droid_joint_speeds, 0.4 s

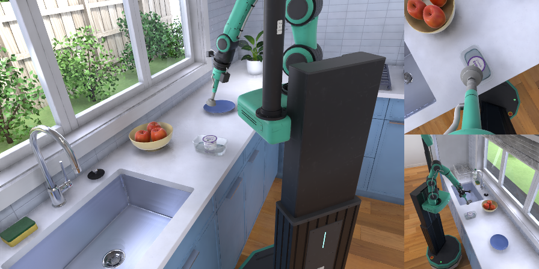R joints -38 4 11 135 2 10 -163, 348 229 1166, 26 21 -94, 33 -94 -12, 40. Torso joints 937. Camera -718 571 1632, 85 -23 -48, -31 -95 -9

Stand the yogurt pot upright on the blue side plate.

[0.00, -0.02, -0.01, 0.00, 0.00, 0.03, 0.00, 0.00, -0.058]
